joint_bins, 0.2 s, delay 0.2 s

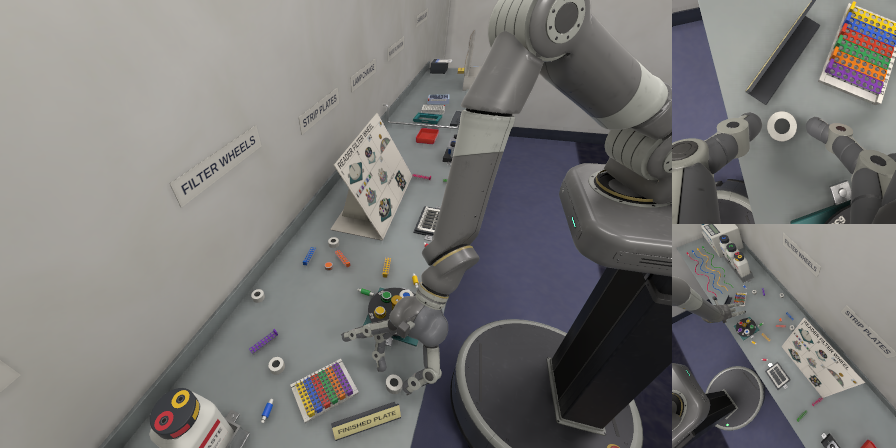R joints -24 47 14 120 -15 -21 83, 481 403 49, 27 50 -83, 90 -43 3, 45, tips 0 -35 176, 30 124 157, 0 33 178, -30 119 162. Torso joints 844. Camera 431 757 744, 30 -72 -62, -95 -31 -9

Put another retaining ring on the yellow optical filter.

127 131 127 126 130 129 128 75 128 128 128 128 128 128 128 128 128 128 128 128 128
